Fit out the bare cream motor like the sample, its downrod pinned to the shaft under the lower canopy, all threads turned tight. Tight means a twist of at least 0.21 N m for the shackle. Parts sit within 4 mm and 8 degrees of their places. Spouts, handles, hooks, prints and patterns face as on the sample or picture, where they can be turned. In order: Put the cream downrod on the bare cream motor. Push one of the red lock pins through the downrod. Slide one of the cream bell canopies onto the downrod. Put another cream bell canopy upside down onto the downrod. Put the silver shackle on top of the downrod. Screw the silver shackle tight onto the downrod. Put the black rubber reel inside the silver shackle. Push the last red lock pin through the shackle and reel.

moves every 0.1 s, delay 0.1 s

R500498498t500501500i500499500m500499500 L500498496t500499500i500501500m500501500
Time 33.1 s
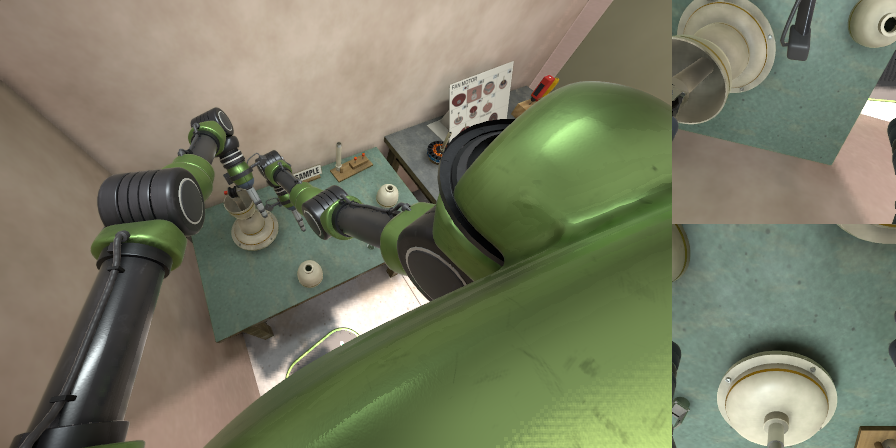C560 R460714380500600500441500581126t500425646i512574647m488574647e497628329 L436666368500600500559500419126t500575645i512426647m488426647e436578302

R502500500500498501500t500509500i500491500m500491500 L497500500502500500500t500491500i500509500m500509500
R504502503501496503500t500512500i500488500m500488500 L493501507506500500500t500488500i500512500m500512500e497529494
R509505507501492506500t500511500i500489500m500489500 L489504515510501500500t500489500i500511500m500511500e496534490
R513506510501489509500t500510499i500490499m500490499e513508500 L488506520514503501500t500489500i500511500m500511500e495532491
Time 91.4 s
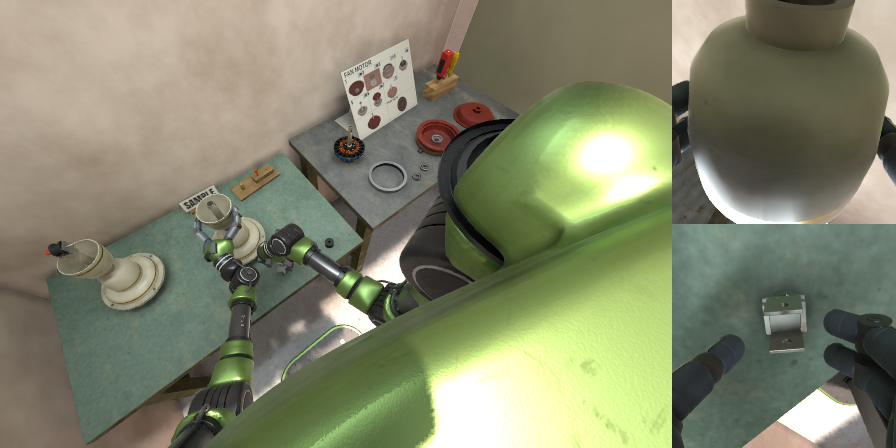C560 R449719331500600500599500489048t500467646i512532647m488532647e535655277 L407675359487473595401500487099t500558646i512442647m488442647e444653231

hold
L501500499
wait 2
R501508499 Lt500496501i500504501m500505501
R501516499 Lt500499500i500500501m500500501
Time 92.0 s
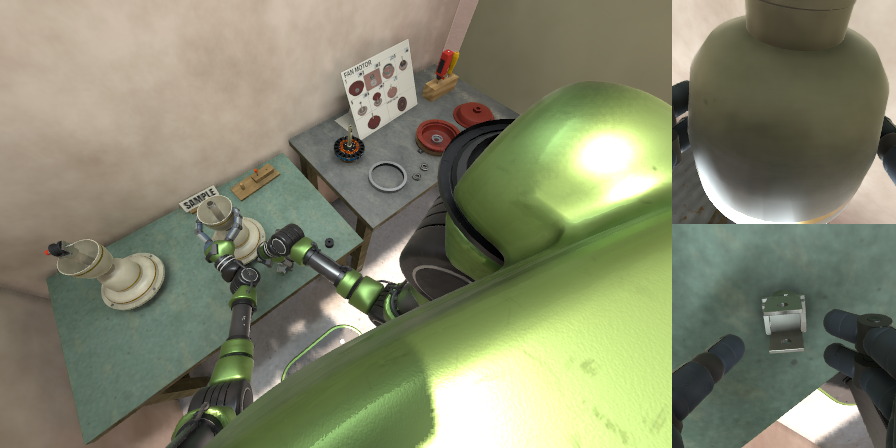C560 R449719331500600500599500489048t500467646i512532647m488532647e535655277 L407676359487473595401500487099t500558646i512442647m488442647e444653231

R501525498 Lt500501500i500498500m500498500
R501528499t500505500i500496500m500496500 Lt500503500i500497500m500497500
R501526499t500506500i500495500m500495500 L501499498t500504500i500496500m500497500
R501521499i500495500m500495500 L501499496t500508500i500492500m500492500
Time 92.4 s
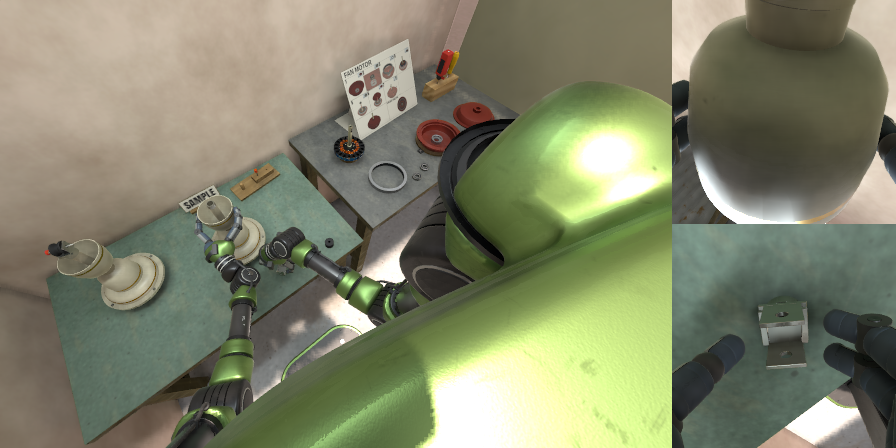C560 R450727331500600500599500489044t500469646i512530647m488531647e534655278 L407676359487473595401500487104t500561646i512440647m488440647e444653231

R500513499t500506500i500495500m500495500 L502499489t500511500i500489500m500489500
Rt500506500i500495500m500495500 L503499482
R500502499t500506500i500495500m500495500 L504499473t500505500
Rt500506500i500495500m500495500 L505500466t500495500i500504500m500505500
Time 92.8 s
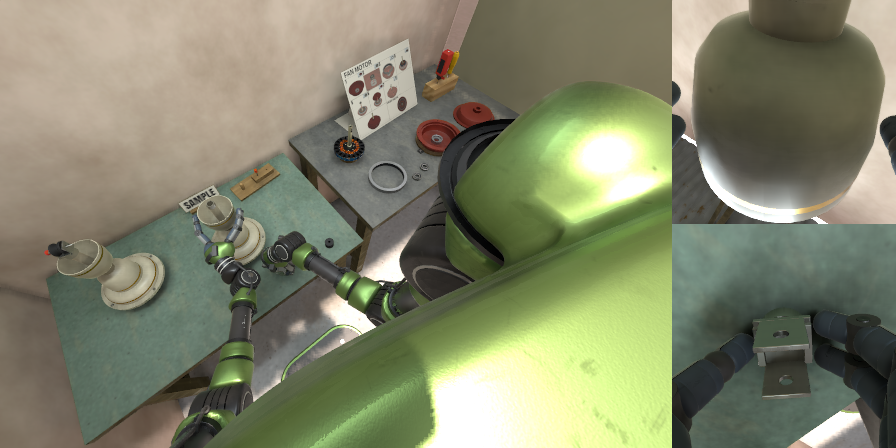C560 R450731331500600500599500489032t500476646i512525647m488525647e534655278 L407676356487473595401500487126t500572646i512428647m488429647e445654227

Rt500504498i500498499m500498499 L506499461t500495500i500504500m500505500
Rt500508497i500494498m500494498 L506500460500500500500m500504500
Rt500513495i500490497m500491497 L504502464498499500500t500497499i500503499m500503499
Rt500513495m500490497 L501504470496499500500t500498500m500503500
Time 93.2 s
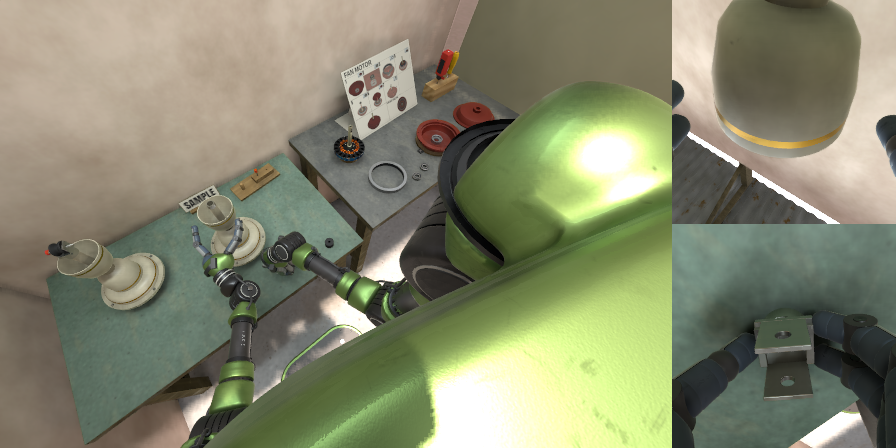C560 R450731331500600500599500489030t500477645i512524647m488524646e534655278 L409676345487473596401500487118t500567646i512432647m488434647e447655215

Ri500489497m500490497 L500504480496499500500t500499500i500499500m500500499
Rt500512496m500489497 Lt500495501i500502501m500504501
Lt500499500i500502500m500501500
hold
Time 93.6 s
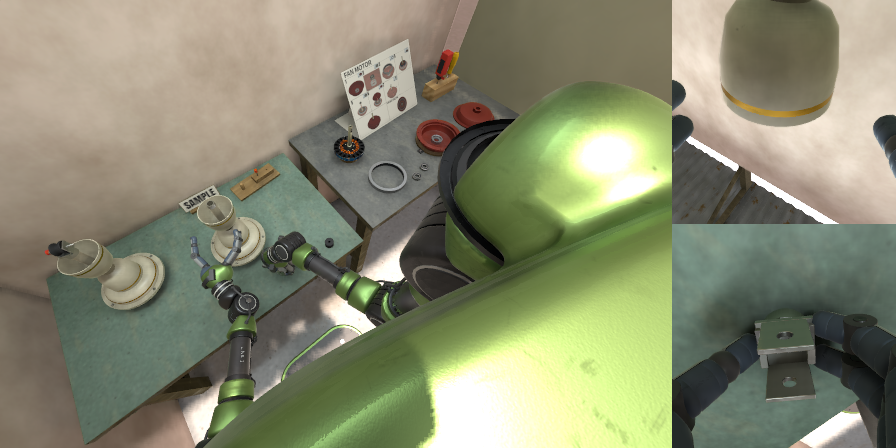C560 R450731331500600500599500489029t500478645i512524646m488524646e534655279 L408677339486477596401500486113t500565646i512433647m488436646e447655210

Lm500499500
hold
R501498499 L500500498
R501492499 L498502495497499499500
R501484499 L495506491494499499500
R500475500 L491511485490498498500
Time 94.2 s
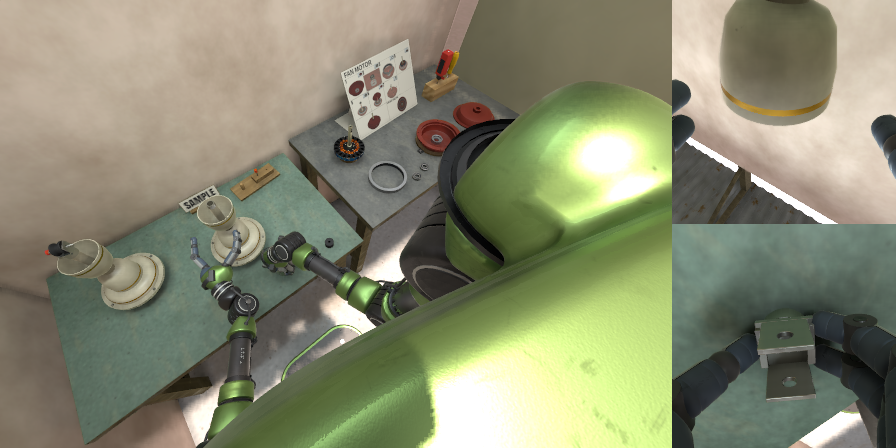C560 R450731331500600500599500489029t500478645i512524647m488524646e534655278 L408678338486478596401500485111t500564646i512436647m488436647e448655209

R500469500 L487516480486497497500
R500469500 L482520474482496497500
R500472499 L479524470479496496500
R501481499 L477527467478496496500
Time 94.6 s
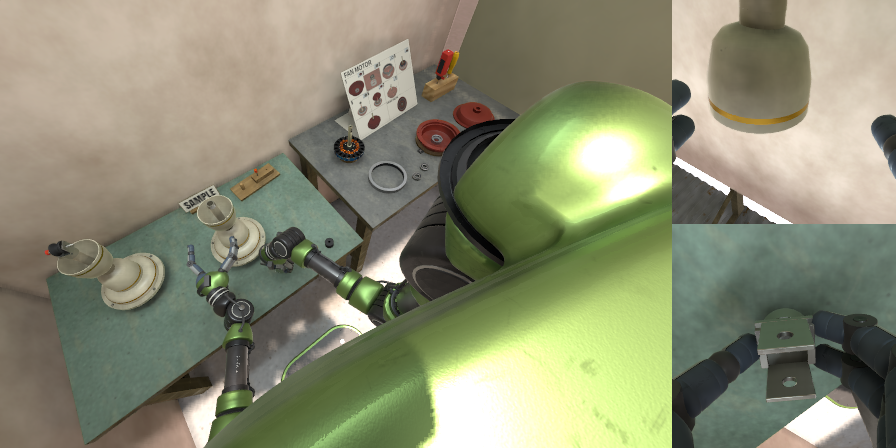C560 R450722331500600500599500489029t500478645i512524647m488524646e535655277 L403683333482493598402500482111t500565646i512436647m488436647e450655202

L477528465477496496500
R501495499 L478527466479496497500
L480524469481497497500
L483520474484497498500
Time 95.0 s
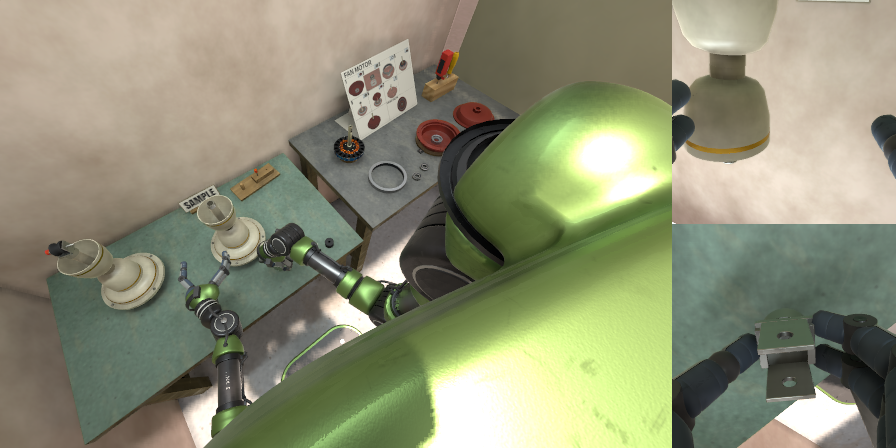C560 R450718331500600500599500489029t500478645i512524647m488524646e535655277 L397691324479514597402499479111t500565646i512436647m488436647e452654197

L486516479487498498500
L491510486
L496505492
L499501497498500500500
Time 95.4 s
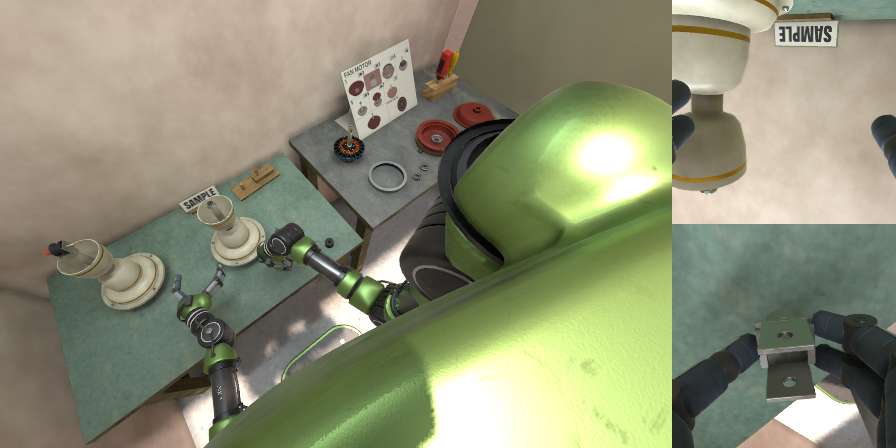C560 R450718331500600500599500489029t500478645i512524647m488524646e535655277 L391698317477530593403497477111t500565646i512436647m488436647e455653194

hold
hold
hold
hold
hold
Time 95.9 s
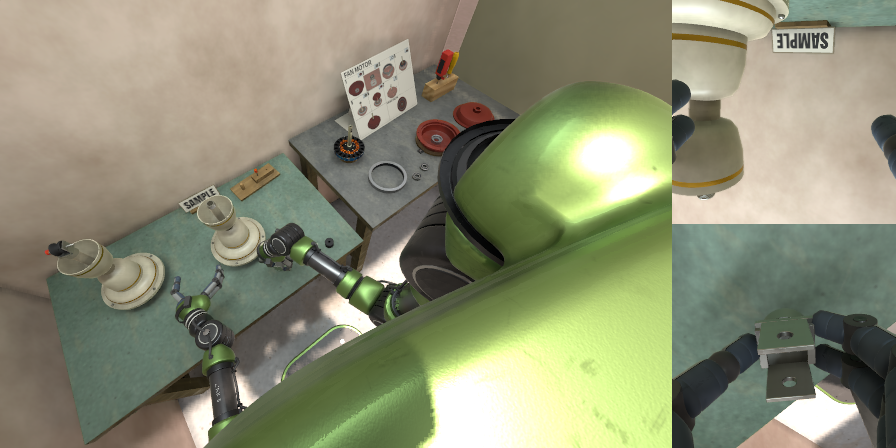C560 R450718331500600500599500489029t500478645i512524647m488524646e535655277 L391698316477531592403497477111t500565646i512436647m488436647e455653194

hold
R501500500
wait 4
R500495499e501496500 L501496499e500496500
R500488499e501489500 L501489499e500489500
R501478499e501480500 L501479499e500480500
R501470499e501474499 L500470499e500474499
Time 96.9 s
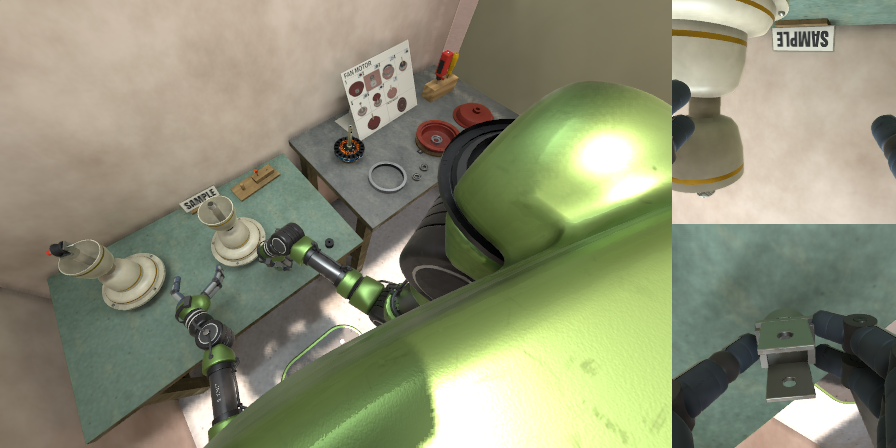C560 R450718331500600500599500489029t500478645i512524647m488524646e535655277 L391698316477531592403497477111t500565646i512436647m488436647e455653194

R501464500e501471499 L500465499e500471499
R501465500e500471500 L500466499e500470499
R501467500t500511497e500471500 L501468499e500470500
R500469499e500470500 L501469499e500470500
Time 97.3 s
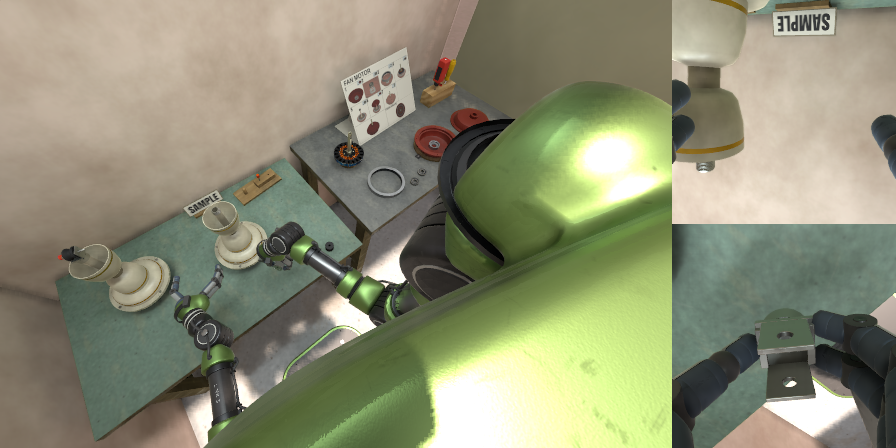C560 R450717332500600500599500489029t500478645i512524647m488524646e536656277 L391697316477531592403497477111t500565646i512436647m488436647e455654194

R500469499e500470500 L501469499e500470500
R500470499e500470500 L501469499e500470500
R501470500e500470500 L501469499e500470500
R501471500e500470500 L501471500e499470501
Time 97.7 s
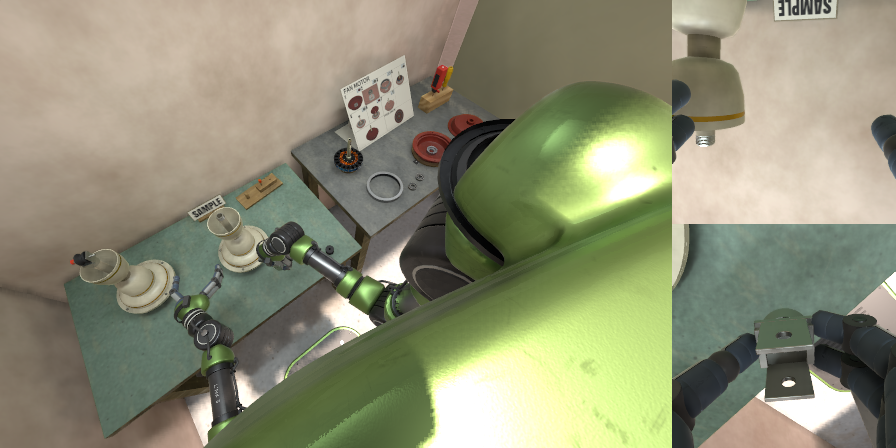C560 R450716331500600500599500489029t500478645i512524646m488524646e536656277 L391696316477531592403497477111t500565646i512436647m488436647e455654194

R501475500e500470500 L501475500e499470502
R500483499e500477500 L501483500e499478503
hold
L500497499
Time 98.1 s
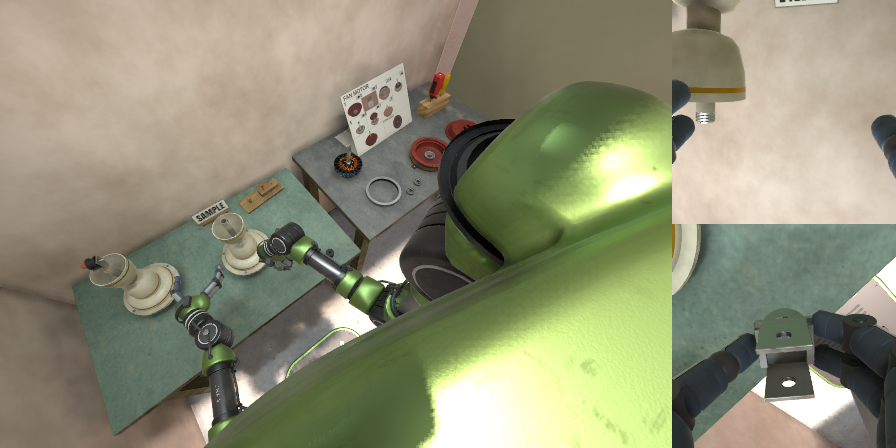C560 R450718332500600500599500489029t500478645i512524646m488524646e535656277 L391698316477531592403497477111t500565646i512436647m488436647e455654194

hold
hold
hold
R495493504499498500500 L503504503498501500500
R488487508498495499500 L505511507495502499500
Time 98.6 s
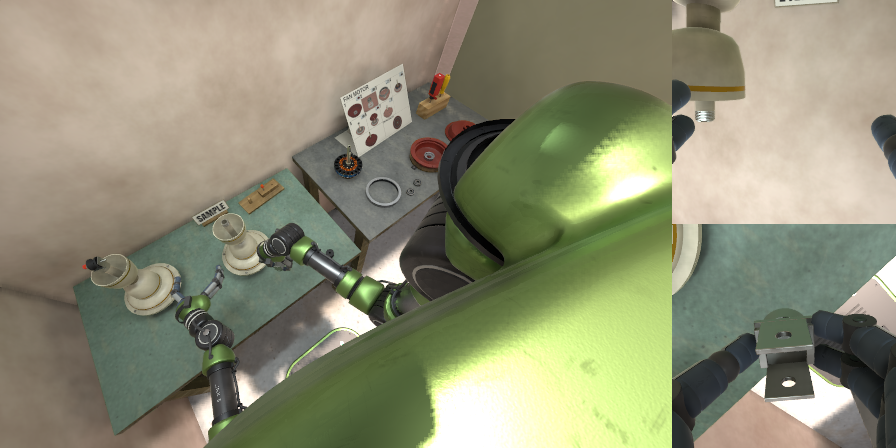C560 R450718331500600500599500489029t500478645i512524646m488524646e535655277 L391698316477531592403497477111t500565646i512436647m488436647e455653194

R478478515497491498500 L508520513491505498500
R470471520496487497500 L510528518487507497500
R464463524496483496500 L512536521483509496500
R462456526495480496500 L514541525481510495500
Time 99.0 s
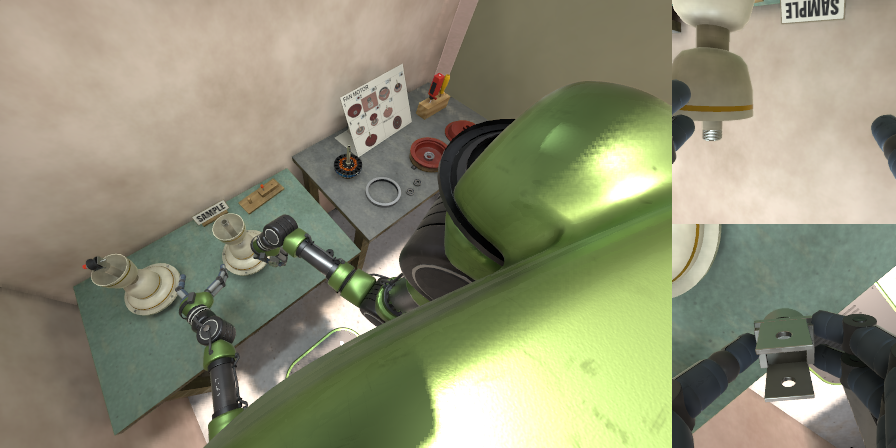C560 R444714335502600497600498497029t500478645i512524646m488524646e529655283 L393703319481538591402497481111t500565646i512436647m488436647e453654198

R464451525494478496500 L516545527479511495500
R468449522493477496500 L517547529479512495500
R472449519493476496500 L516544528479512495500
R474450517495476497500 L515541526479512494500
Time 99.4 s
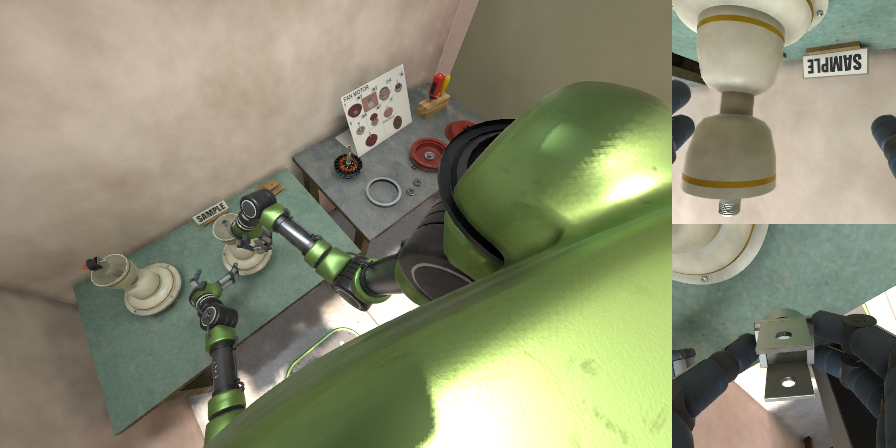C560 R434700343507599492598494519029t500478645i512524646m488524646e514650295 L398717327492556582400498492111t500565646i512436647m488436647e449655207

R473454517497475500500 L514536526480511494500
R471459517500475503500 L512532527483510495500
R468465518502475505500 L509526527488507496500
R466471518504476507500 L507520525493504498500
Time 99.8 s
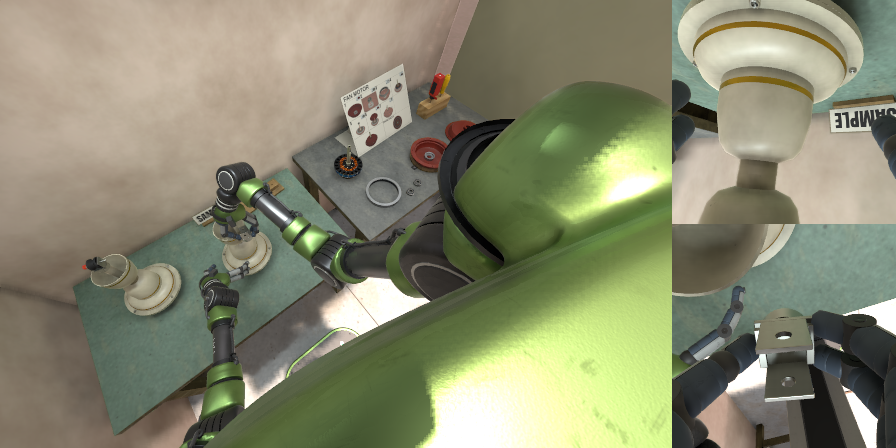C560 R425686348511599491590494543029t500478645i512524646m488524646e501643306 L402730335505572569400503503111t500565646i512436647m488436647e444654221

R466475519504476507500 L505513517496502499500
R467479518504476508500
R470485517503478507500
R474493515502480506500
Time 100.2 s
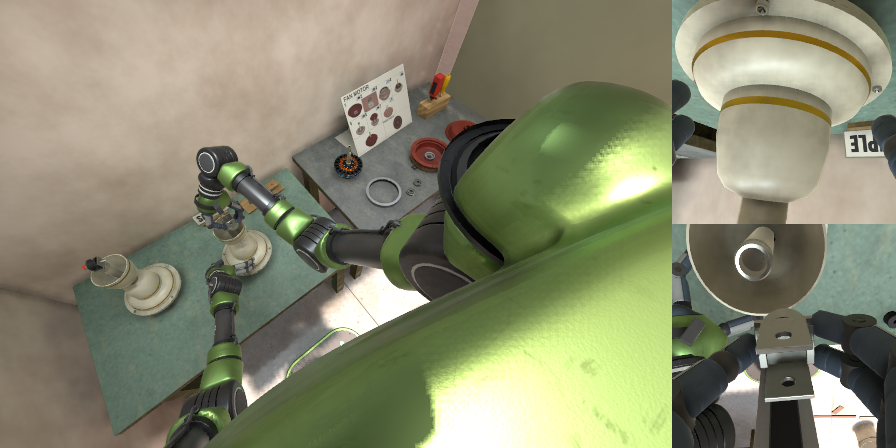C560 R414678355505600498574498567029t500478645i512524646m488524646e490633314 L404735341509577564400505507111t500565646i512436647m488436647e441653230

R480505511501485505500
R487514508501489504500 L500499500
R493514504
R498509502
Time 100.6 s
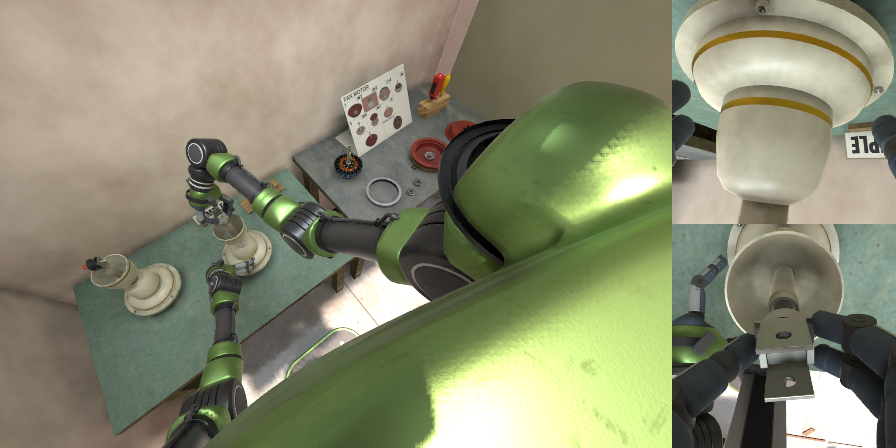C560 R408679359501600499563500578029t500478645i512524646m488524646e486628318 L405736341509577564400506507111t500565646i512436647m488436647e441653231

R500503500 L501499499
hold
hold
hold
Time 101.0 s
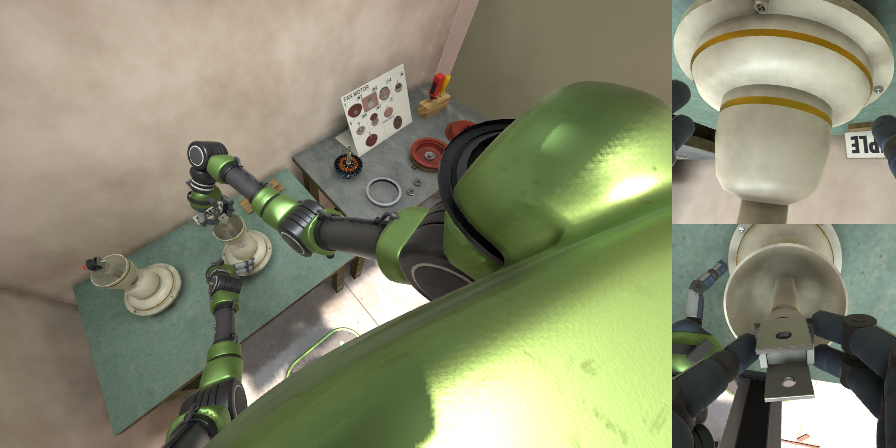C560 R407681360499600500561501579029t500478645i512524646m488524646e485627318 L404735341509577564400506507111t500565646i512436647m488436647e441653231

R501502499500500499500
R501505499
R501506499501499499500
R501507499
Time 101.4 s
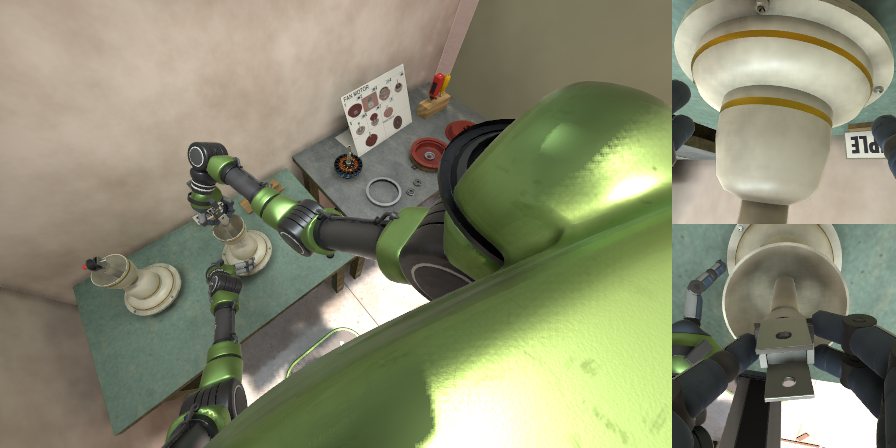C560 R407682360500600500561500579029t500478645i512524646m488524646e485627319 L404736341509577564400506507111t500565646i512436647m488436647e441653231

R501507499
R501507499500500500500
hold
hold
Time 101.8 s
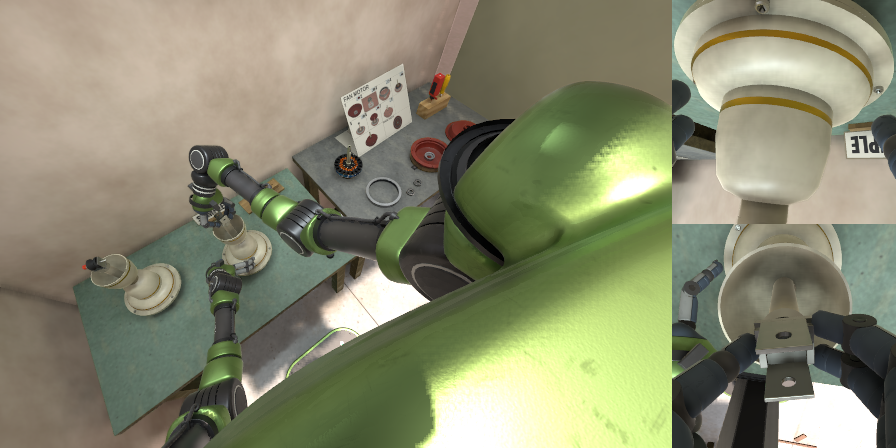C560 R407685360501600500560499580029t500478645i512524646m488524646e485627318 L404735341509577564400506507111t500565646i512436647m488436647e441653231

R501500499
hold
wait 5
R502499499500514500500i500488496m500488496 L501503506
R502499499500530500500 L502507514
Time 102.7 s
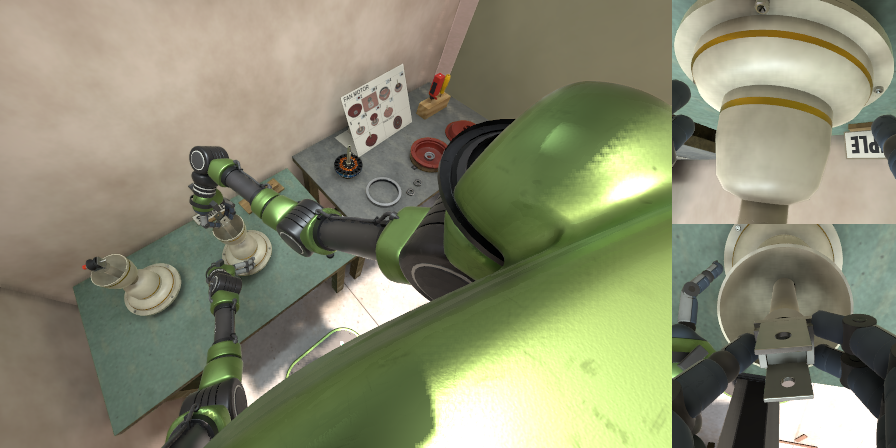C560 R407685360500600500561500580029t500478645i512524646m488524646e485627319 L404735341509577564400506507111t500565646i512436647m488436647e441653231

R502500498500545500500 L503510521
R501499499500554500500 L503511524500501500500
R501499499500559500500 L503512522
R501499499500561501500 L503512518
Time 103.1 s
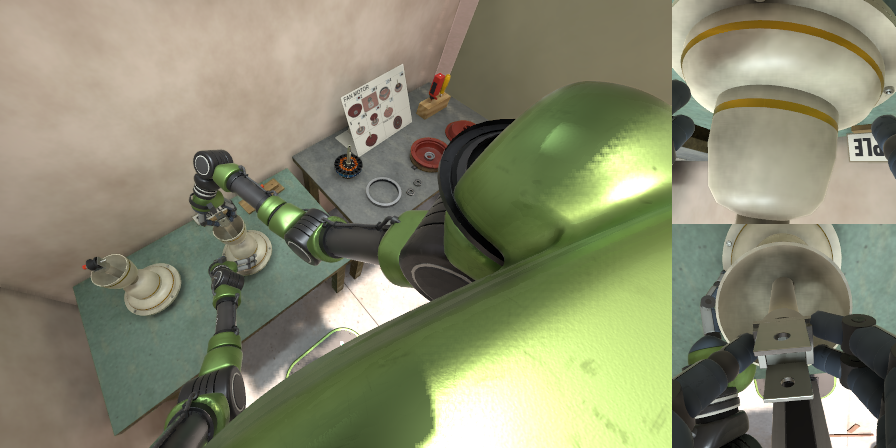C560 R407685360501600500589499546029t500477645i512523646m488523646e490634313 L405739347509577564400506507111t500565646i512436647m488436647e439650241

R501499498500562501500 L502511512
R500499498501559501500t500510498i500492498m500492498 L502510506
R500499498501543501500t500503499i500497499m500497499 L501507502
R500499498501524501500t500499500i500501500m500501500
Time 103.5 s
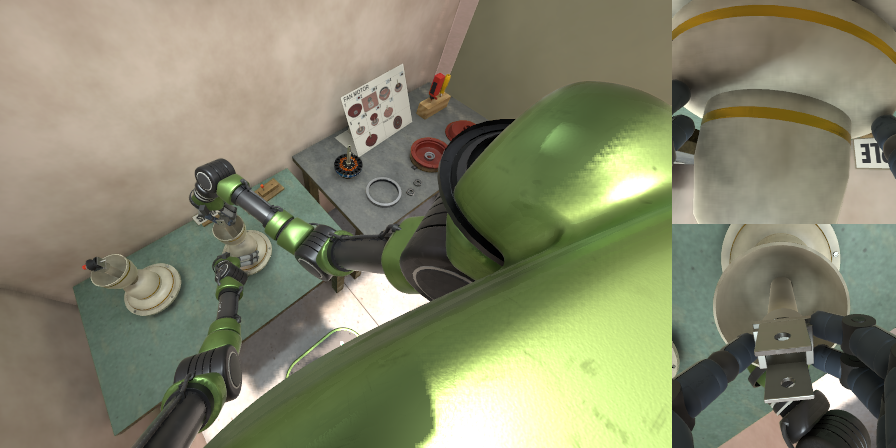C560 R407685360501600499599499484029t500477646i512523646m488523646e494639306 L406742351509577564400506508112t500565645i512435647m488436647e437647248

R500500499500507501500t500498500i500502500m500502500
R500500500500495500500t500497500i500503500m500503500
R500500500500479500500t500496500i500504500m500504500
R501500500500464499500t500492500i500507500m500507500 Li500502501
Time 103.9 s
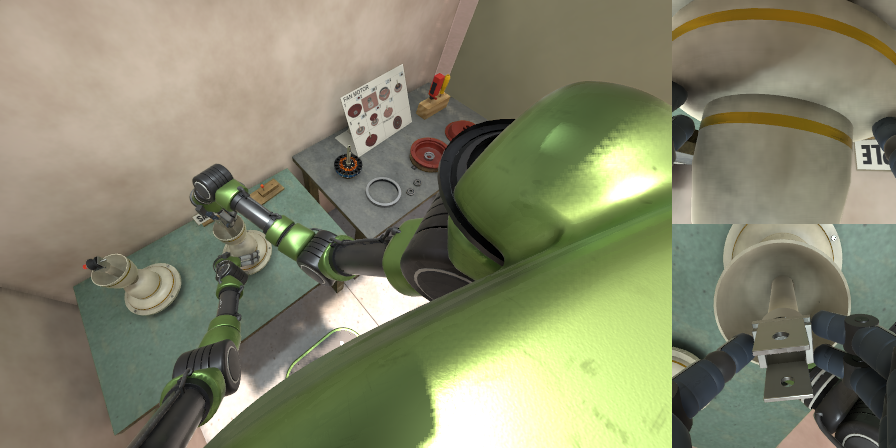C560 R407685360500600500597500474035t500474646i512526646m488526646e494640306 L405743352509576564400506508113t500565645i512435646m488436647e437646249

R501499500500446500500
R500499500500434500500 Li500503501
R500498500499426501500
R499498500499422501500
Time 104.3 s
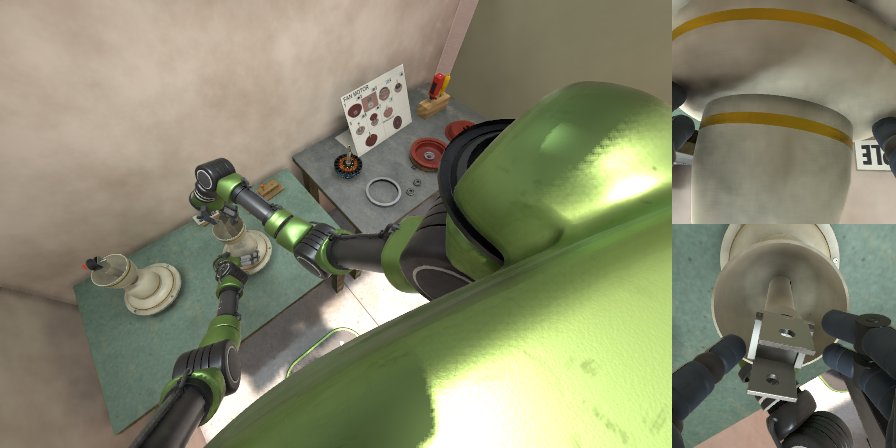C560 R407686360502600501596498527048t500467646i512532646m488532646e490635313 L405743352509576564400506508113t500565645i512435646m488436647e436646249

R499498500499420501500 Li500504501
R499498500499423501500t500504500i500496500m500496500
R500498499498439501500t500512500i500489500m500488500
R500498498498458501500i500489500 Lt500501501i500505501
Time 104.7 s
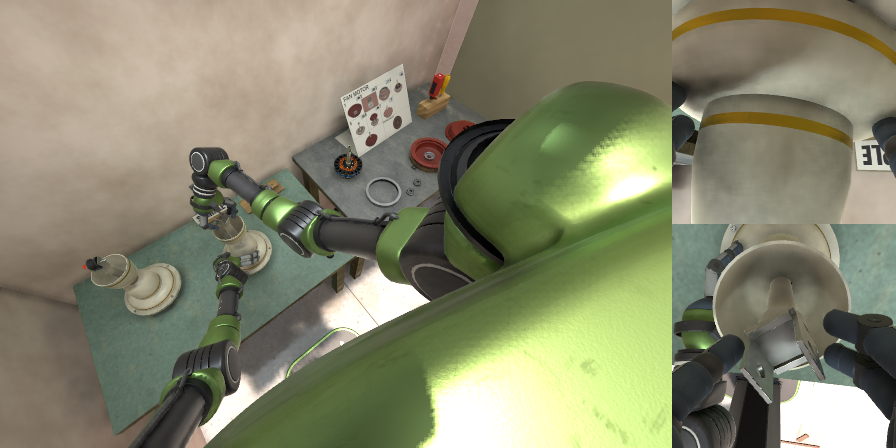C560 R407686360501600502546498589045t500468646i512530646m488531646e480622321 L405743352509576564400506508113t500565645i512435646m488436647e437646249

R501498498499481500500t500504499i500497500m500497500
R501498499500501500500t500507498i500495499m500495499
R501499500500525500500t500512495i500491497m500491497
R501500500500545500500t500513496i500490497m500490497
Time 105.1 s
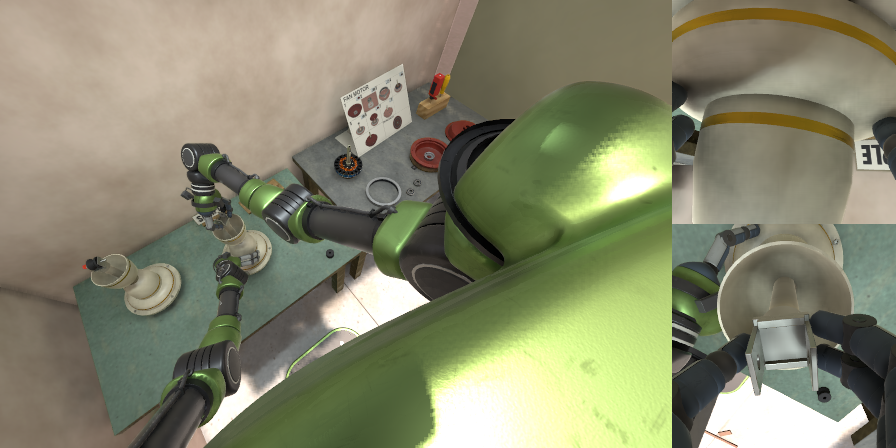C560 R407685360501600501525499597029t500477645i512523646m488524646e479620322 L405743352509576564400505508113t500566646i512435646m488436647e437647249

R501499500500561500500t500513496i500489497m500489497 Lt500495501i500507502m500504501
R501499499500571500500
R501499498500577501500t500512496 Lm500504501
R500499498500579501500m500489497 Li500507502
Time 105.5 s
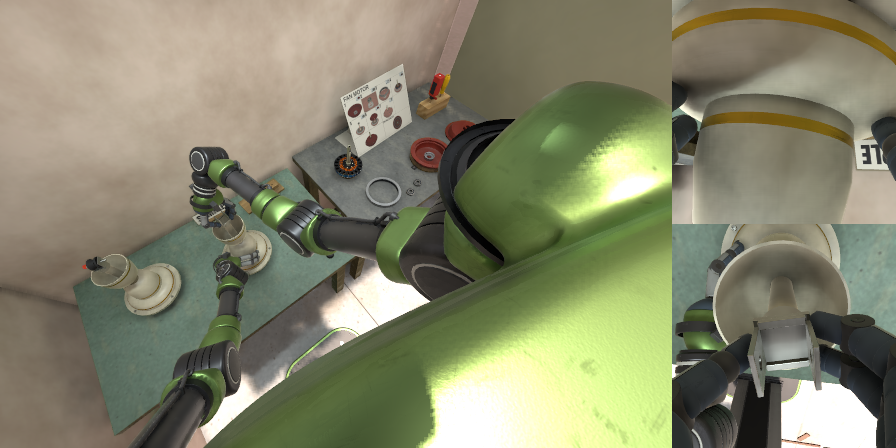C560 R407685360502600501570498572027t500478644i512522646m488523646e486629318 L405743352509576564400505507111t500564646i512435646m488439647e437647249

R500499498500580502500
R500499499500576502500
R499499499500556502500
R499499499501533502500
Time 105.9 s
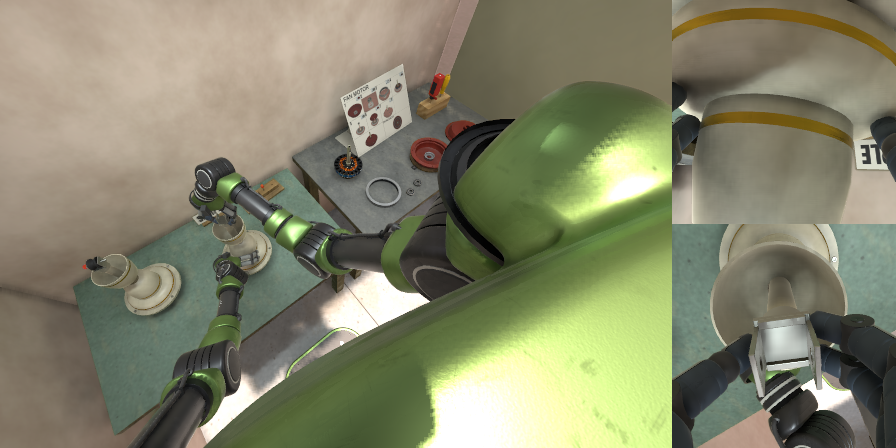C560 R407685360502600499599498488027t500478644i512522646m488523646e494639307 L405743352509576564400505508110t500564646i512434646m488440648e437646249

hold
hold
hold
hold
